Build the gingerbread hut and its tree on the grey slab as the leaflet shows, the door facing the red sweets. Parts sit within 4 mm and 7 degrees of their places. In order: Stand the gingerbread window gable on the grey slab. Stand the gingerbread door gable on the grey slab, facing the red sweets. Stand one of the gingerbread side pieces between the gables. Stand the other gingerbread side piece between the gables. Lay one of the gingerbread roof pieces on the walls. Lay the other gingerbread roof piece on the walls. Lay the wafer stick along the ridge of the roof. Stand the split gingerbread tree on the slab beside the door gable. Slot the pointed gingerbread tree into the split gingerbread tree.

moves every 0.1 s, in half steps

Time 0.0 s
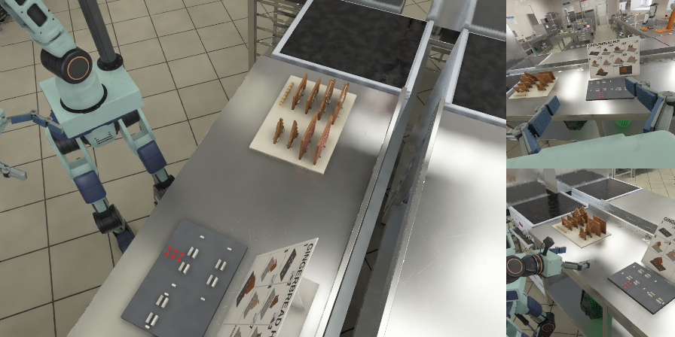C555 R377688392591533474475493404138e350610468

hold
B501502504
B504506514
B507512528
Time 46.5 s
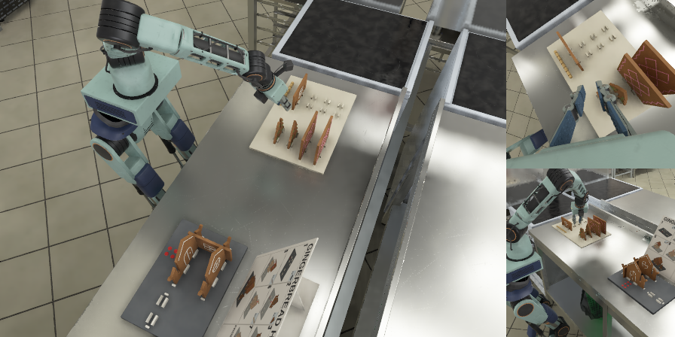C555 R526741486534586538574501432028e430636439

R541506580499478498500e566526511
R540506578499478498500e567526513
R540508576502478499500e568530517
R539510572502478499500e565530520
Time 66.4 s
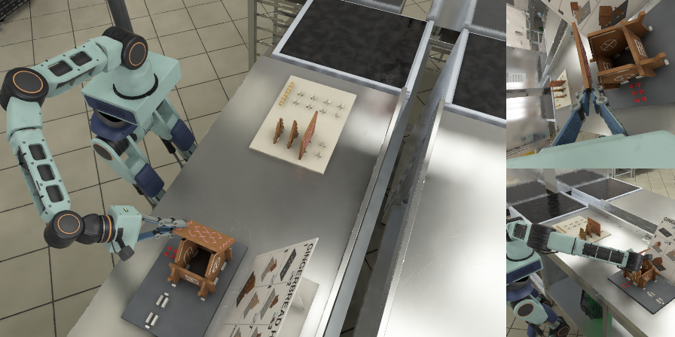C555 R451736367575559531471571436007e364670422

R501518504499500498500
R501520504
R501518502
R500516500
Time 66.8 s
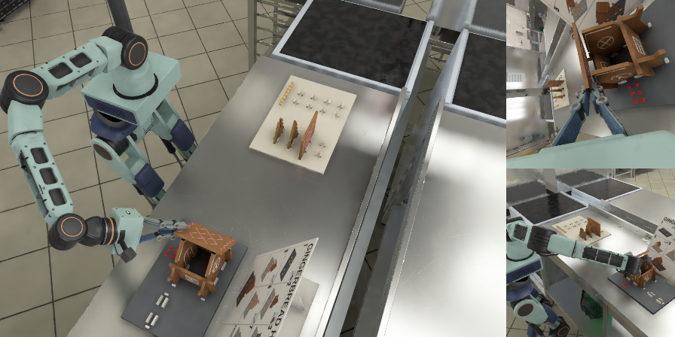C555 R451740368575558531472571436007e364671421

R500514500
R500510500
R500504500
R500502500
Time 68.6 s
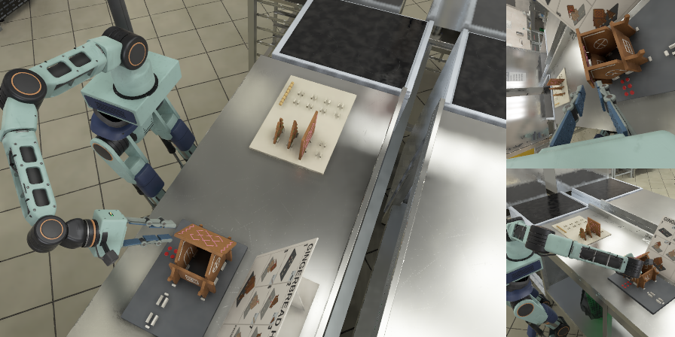C555 R443736364575558531471571436028e362671422

R460452491496490499500e497498503
R486460508489480497500e502494501
R514470527484472496500e509484503
R542484544482470497500e513482500
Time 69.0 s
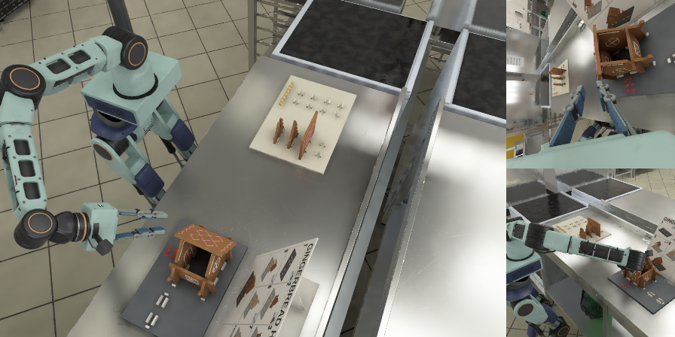C555 R440727367571560537484564425028e363668423

R557494552482468495500
R567502555483468493500
R574506557483470493500
R577510560483470493500e523492493
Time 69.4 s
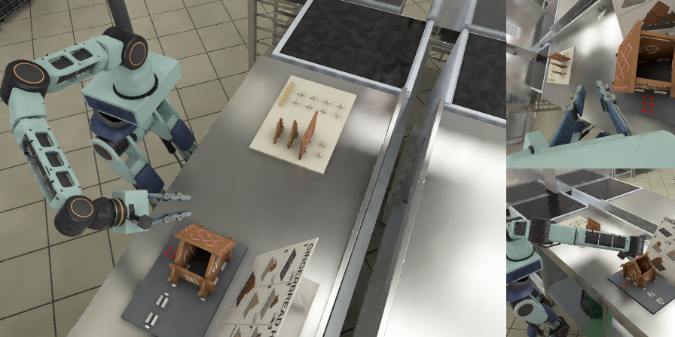C555 R456727380564563545506554416028e367665422

R579514562483468493500e528500487
R583516560483468493500e533502486
R583516560483470493500e539502484
R583516560484470490500e543504485
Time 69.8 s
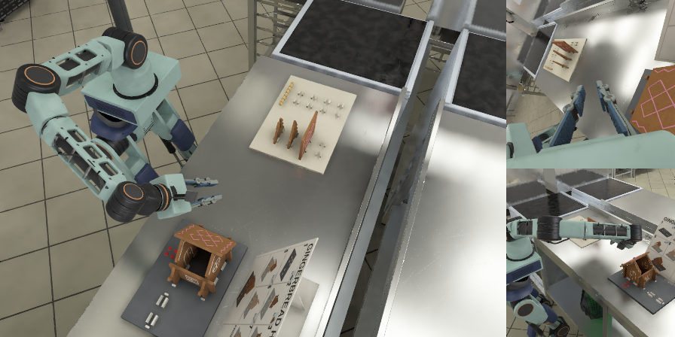C555 R474731393556565551530541414028e374665419

R583516559484470490500e547508484
R583516560484468490500e553510482
R581516561484468490500e557510483
R581516561486470490500e562514483
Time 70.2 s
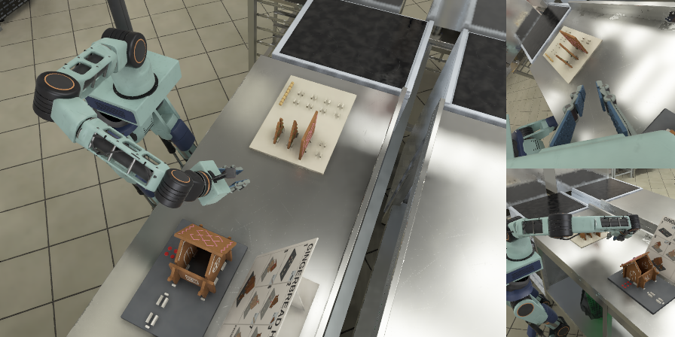C555 R493735407547568556553529420028e387667415

R584516562486470490500e567514486
R583516559486470490500e572514489
R578516558486470490500e573516493
R576516556488472489500
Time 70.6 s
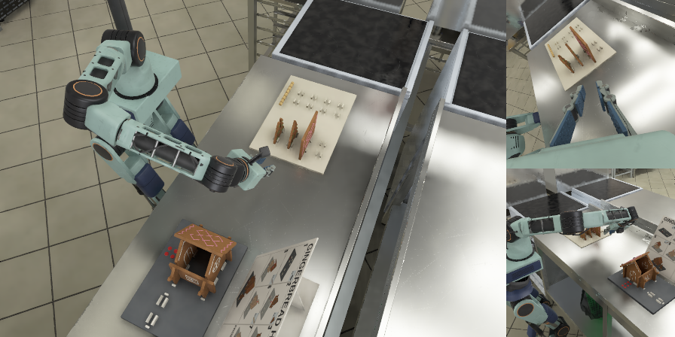C555 R511738420539570560573516433028e403670413

R575516555488472489500
R571518554490474488500
R568518552491474490500e568526504
R563518550491476490500e567524507
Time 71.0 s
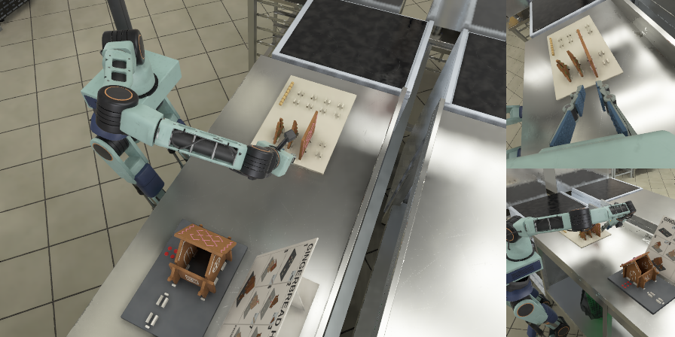C555 R524742431533572562585507447028e419675413

R559520549493480490500e562518511
R545520539494486494500e549516510
R529516527497490497500
R515508514
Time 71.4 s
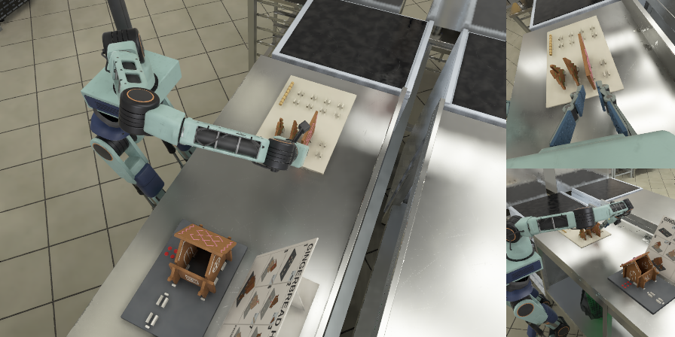C555 R535746440528573563591501459028e431679416

R504506505499500498500
hold
R500500500
hold
hold
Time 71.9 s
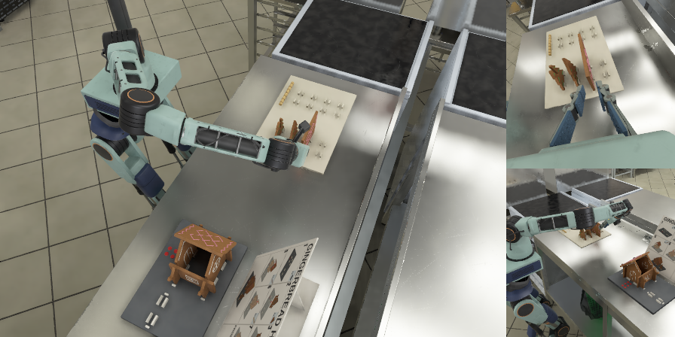C555 R535746440529573563591500458028e431679416

hold
R504508507
R509516516498500501500
R511524524
R511526524
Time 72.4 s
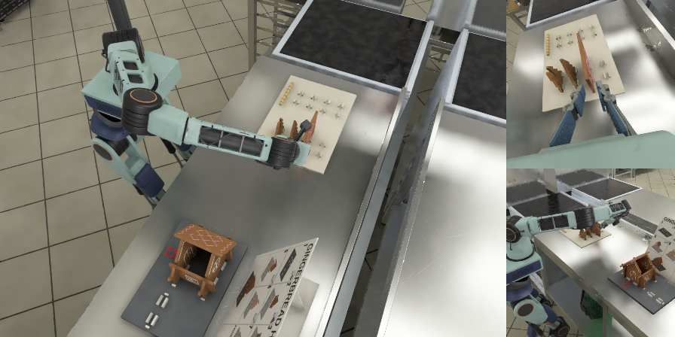C555 R537749443528573562591500458028e433680416

R508524520
R507520517
R505512511
hold
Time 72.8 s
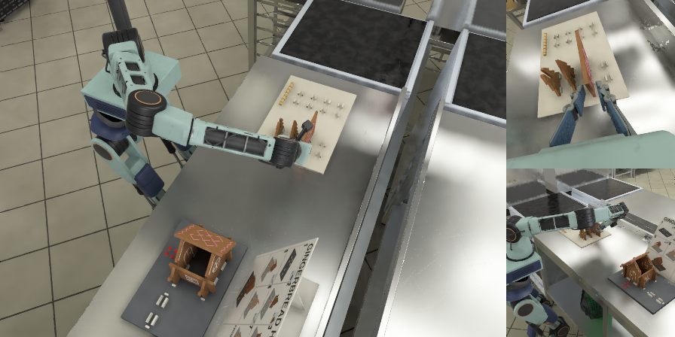C555 R539754447528573562591500458028e435681416

R500500500
R500500500500500500472
hold
hold
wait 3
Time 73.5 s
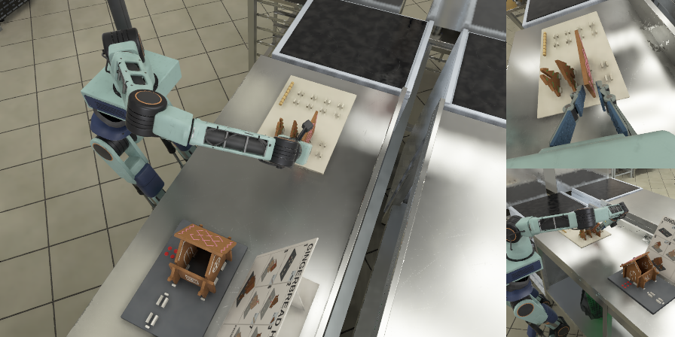C555 R539754447528573562591500458028e435681416

hold
hold
hold
hold
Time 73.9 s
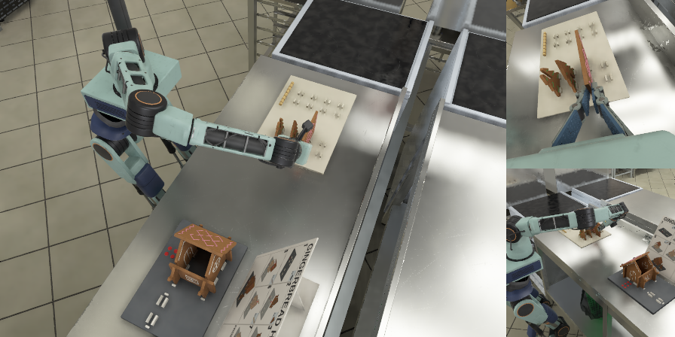C555 R539754447528573562591500458007e435681416

R500496500
R498480499
R494460494501504498500
R476446476500512494500e444470488
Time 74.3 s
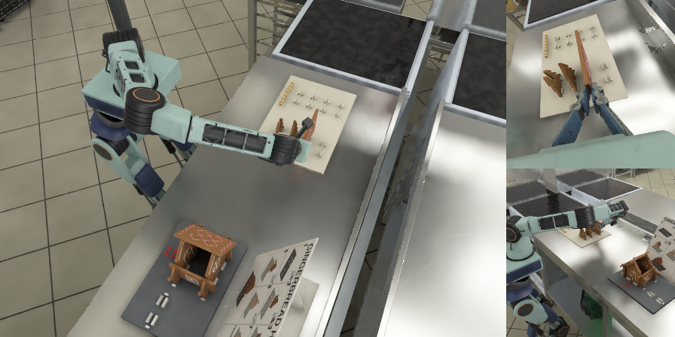C555 R538751447529573562591500458007e433678416

R456444457499520490500e409462482
R441446443500526487500e384462483
R438452439498528486500e378464491
R437458438496530487500
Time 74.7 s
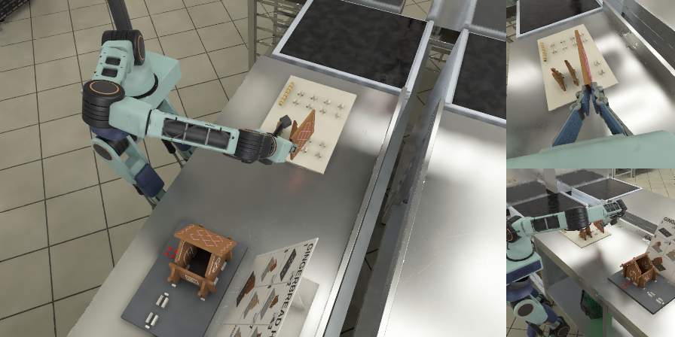C555 R527738435547571552580490441007e409670413

R435462436496532487500
R432466435494532487500
R431468431492532486500e390470529
R434468432490530488500e398474535
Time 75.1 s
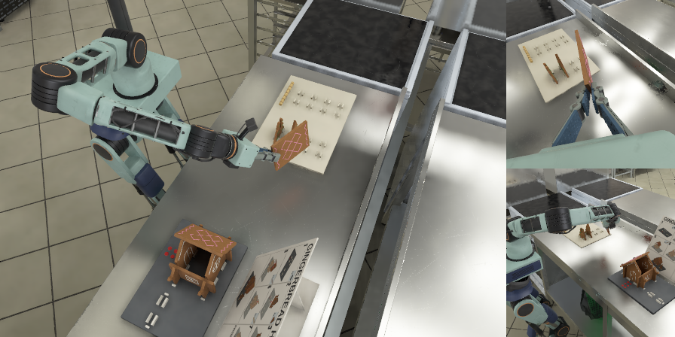C555 R512730420566567534561479423007e384661418

R434470432489530491500e408470542
R432470433487532491500e417466550
R432472433487534491500
R434472434487532491500
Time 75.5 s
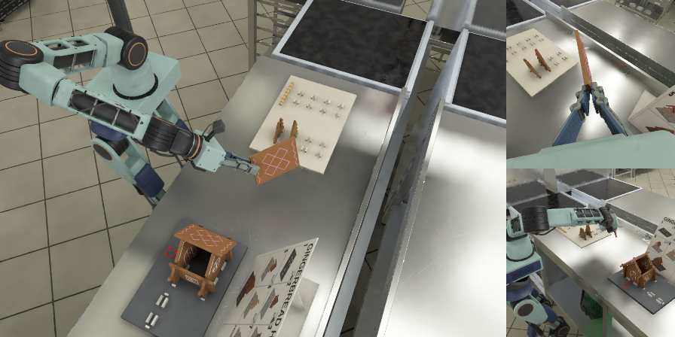C555 R497724405576564509538467414007e365653429

R434474434486532494500
R432474435484534496500
R432474435484534496500
R434476434483532499500
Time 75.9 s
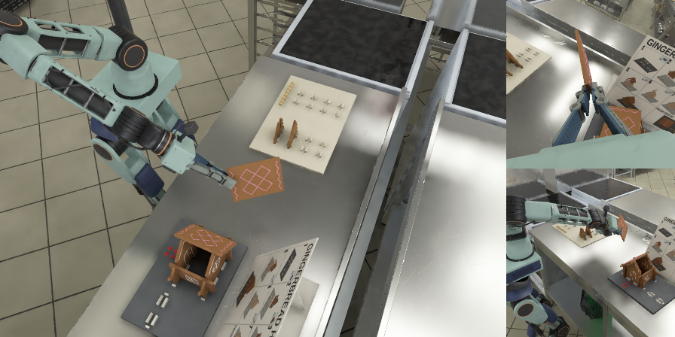C555 R482718391577560481514455411007e356643443

R434480434484532501500
R435484436484534501500
R433488437484534503500
R432494435483534505500
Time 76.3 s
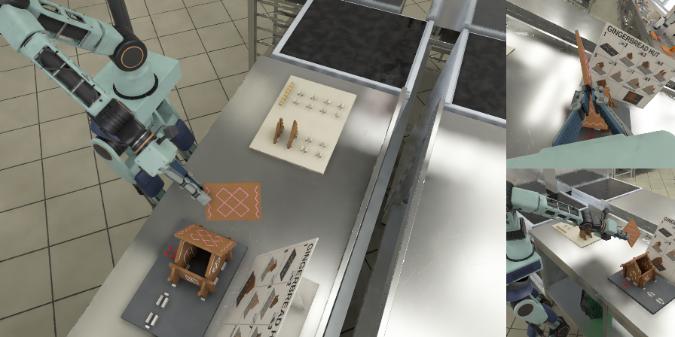C555 R467714376569557456492445417007e359631455

R435502436483534507500
R435512438486534508500e582448521
R438520441486532508500e588460507
R445534450488528508500e578480487
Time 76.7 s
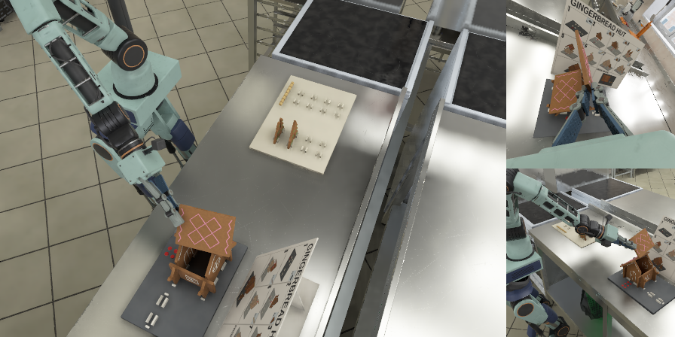C555 R453717363552554434476435428007e374621460

R454550460492524509500
R469562472494516508500
R483568484497510505500
R492560494
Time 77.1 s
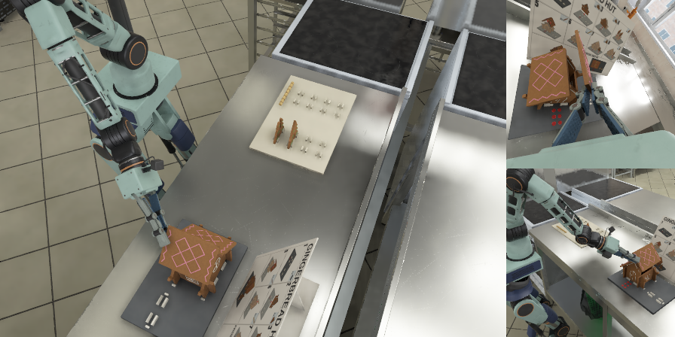C555 R445730356540552425470430435007e382624450

R500546500
R501524502500500500500
R500510500
hold
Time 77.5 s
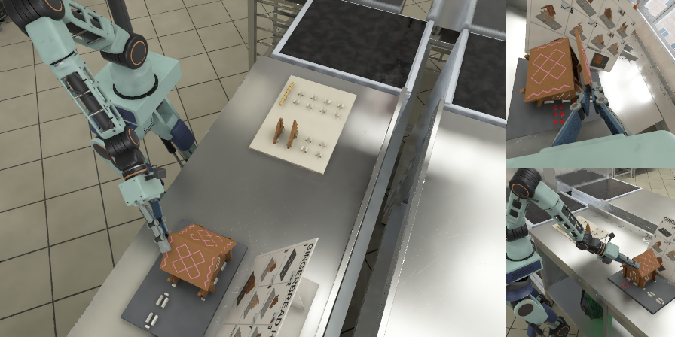C555 R445736355540552425470430436007e382628445

hold
hold
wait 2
R502510499498500499500
R503520497
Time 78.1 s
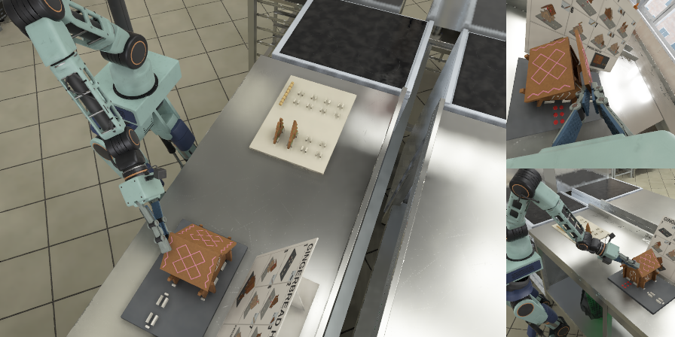C555 R445737355540552424469430436007e382629444

R501522498498500501500
R500518500
R500518500
R500516500
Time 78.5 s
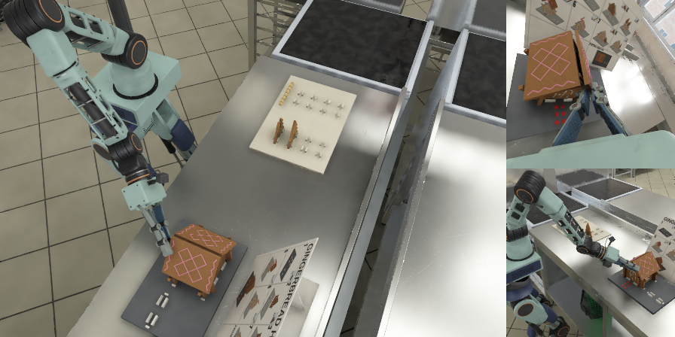C555 R445741355540551424470429436007e382632440

R500510500
R500504500
hold
hold
hold
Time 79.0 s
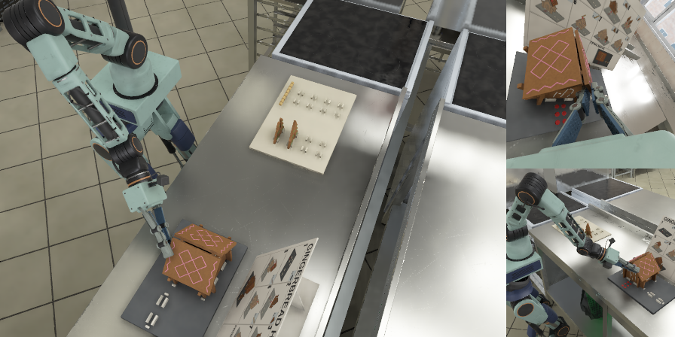C555 R445743355540551424470429436007e381633439

R501500502500500500521
hold
hold
hold
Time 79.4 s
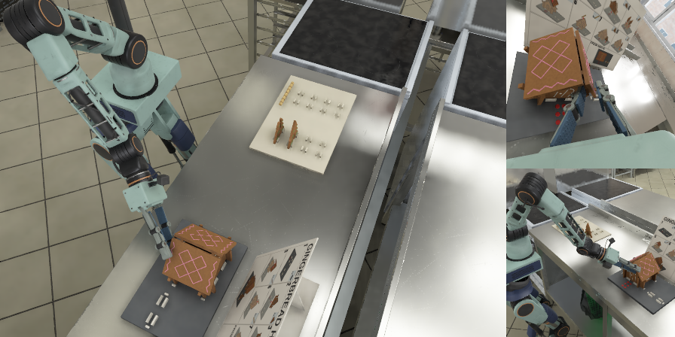C555 R445743355540551424470429436028e382633439

hold
hold
R496496507
R489486520
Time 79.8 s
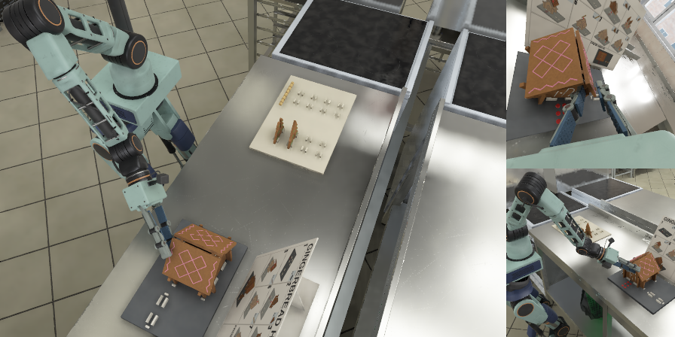C555 R445742356540551424470429436028e381633440

R484476536500498500500
R482472549
R490474555503494497500
R509480556507486496500
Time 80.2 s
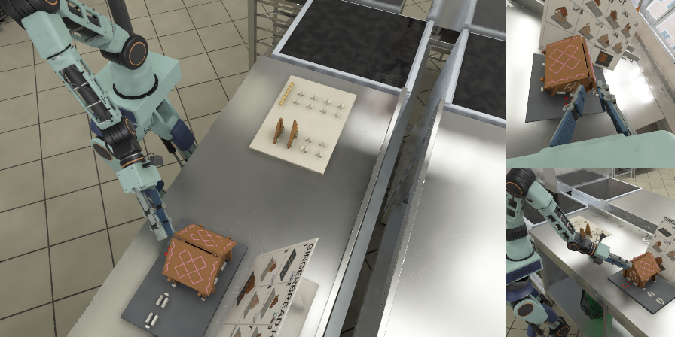C555 R442736367543552426471431434028e379626449

R527488555510478493500
R546496549514472492500
R556500548517468493500
R561502548517466495500
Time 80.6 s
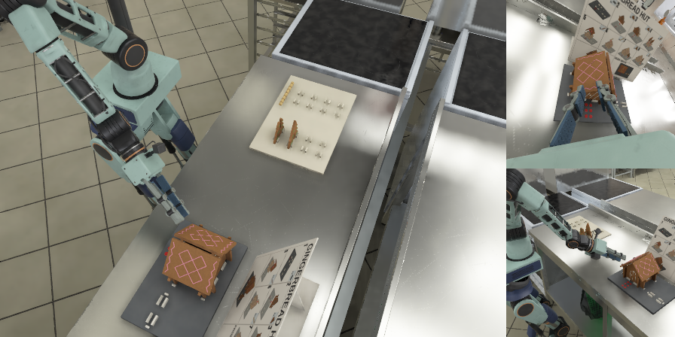C555 R451736377557556440481438424028e370626454

R564504554517466495500
R566504559517466495500
R570506565516466497500
R570508566516468499500
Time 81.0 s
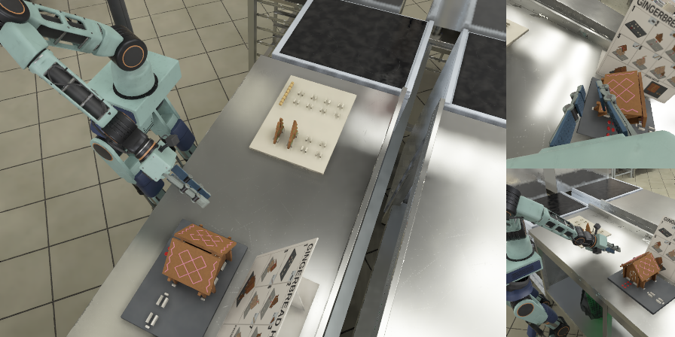C555 R467737392572562467503450414028e358636449

R572510572517470501500
R565508576515472502500
R563510583513474502500
R561510584511474503500
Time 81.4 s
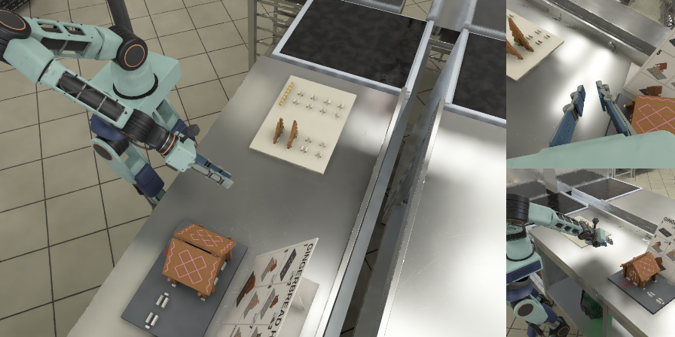C555 R481739409575565489522460411028e359643441

R562512588512474505500e532520461
R558512589512476507500
R553512591512476507500
R551512591510476505500
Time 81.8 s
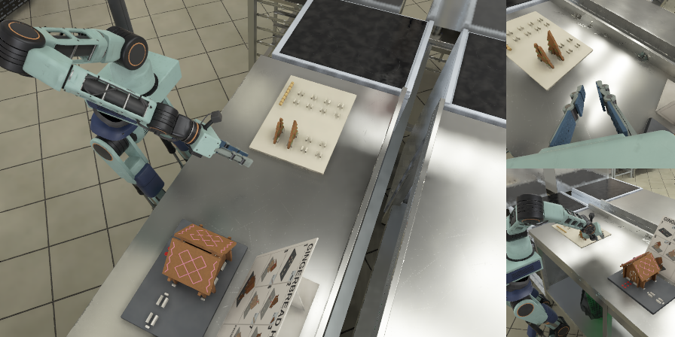C555 R494741429572569509540469414028e369646433

R546512590508478506500
R541512594509478508500
R537512595509478508500
R535512594509480508500e565504480
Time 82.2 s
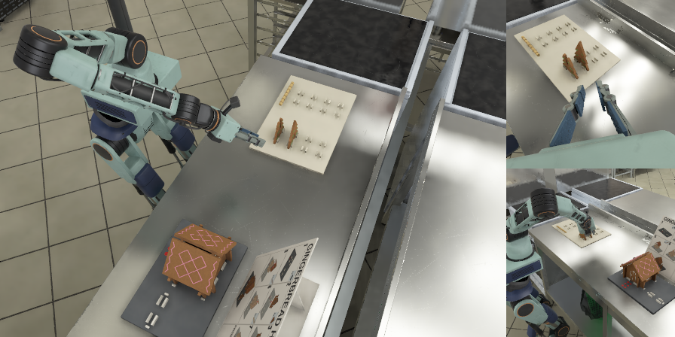C555 R503744450565572524555477420028e383645428

R529514596507480508500e566502484
R522514594505478509500
R518512593505478509500
R513514592505480509500
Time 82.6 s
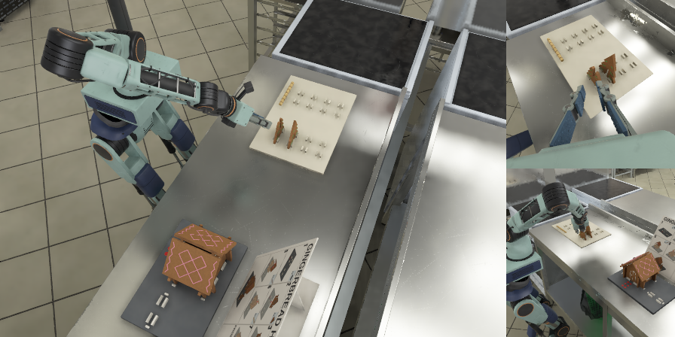C555 R508747471555575537569484429028e398644426

R511514593505480509500
R514514588503480510500
R522516581503480510500e582516502
R536518577503478510500
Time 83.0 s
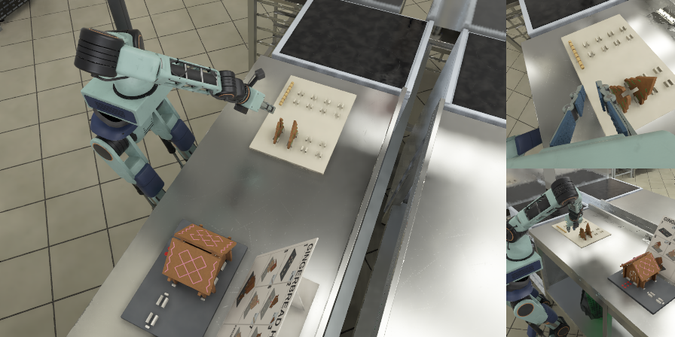C555 R511750488545577545579490439028e416645427

R542518571501478510500
R544518568501480510500
R541520567500482508500
R538524562498484509500e584532521
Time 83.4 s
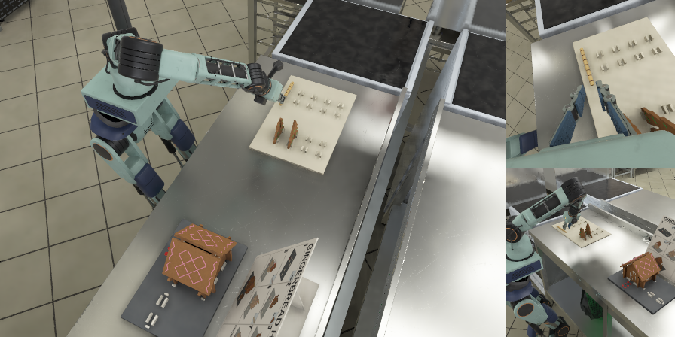C555 R521755504530580552588497452028e436651430

R533526553498488507500
R522526539499492502500
R511518522
R505508509
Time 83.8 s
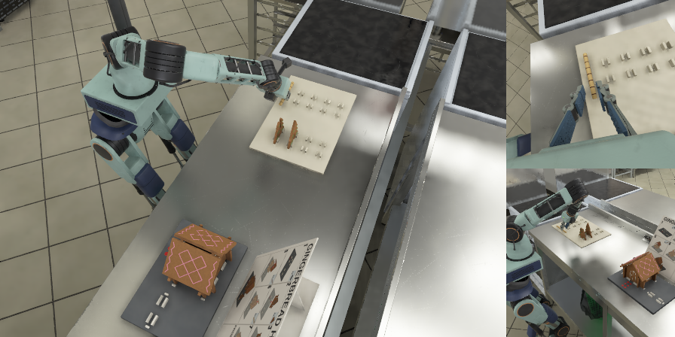C555 R526760513524581553591500459028e448656434

R502502501
hold
R500500500
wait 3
R504512507
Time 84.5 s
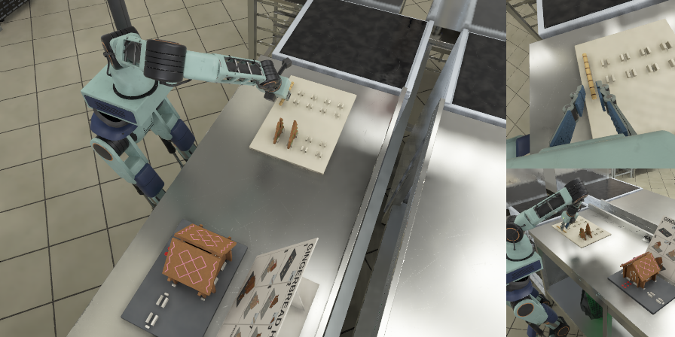C555 R526760513524581553591500458028e449656434

R506524513
R507526515501500502500
R505522511
R504514507
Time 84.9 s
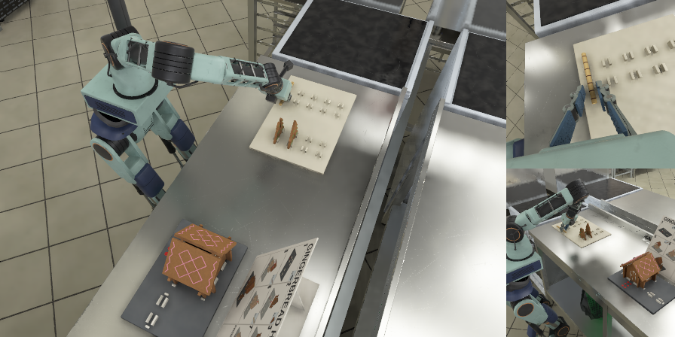C555 R528765516524581553591501459028e453659436

hold
R501504502
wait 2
R501502502
R501498502
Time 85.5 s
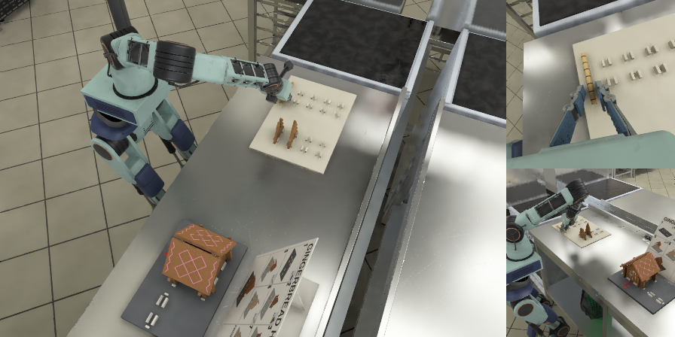C555 R528766516524581553591500458027e454659436

hold
R498498501
R498498501500500500483
R500498500
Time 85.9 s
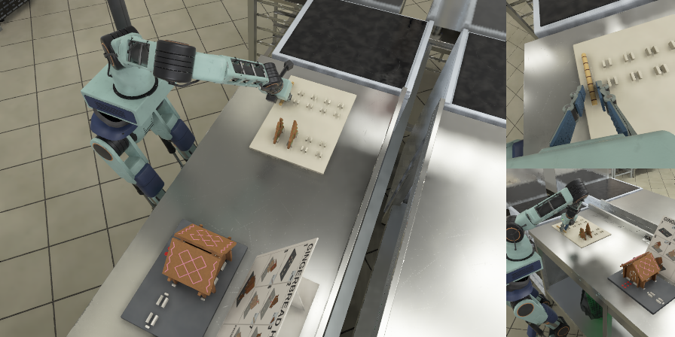C555 R528765517524581553591500458028e453658436

hold
hold
R500496500
R499480498
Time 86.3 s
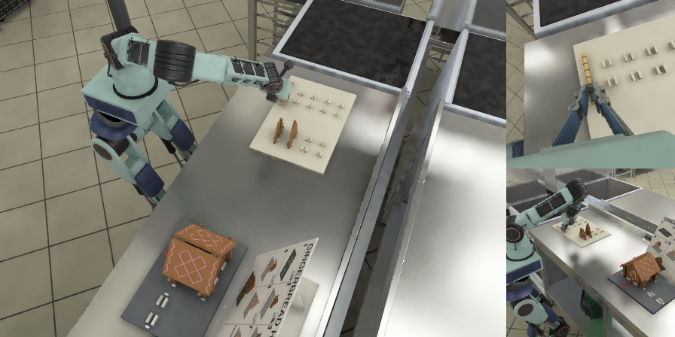C555 R528765517524581553591500458011e453658436

R498462492500502500500
R487448472500508500500e455466489
R476442449500514500500e432458481
R469446432500518500500e418458479
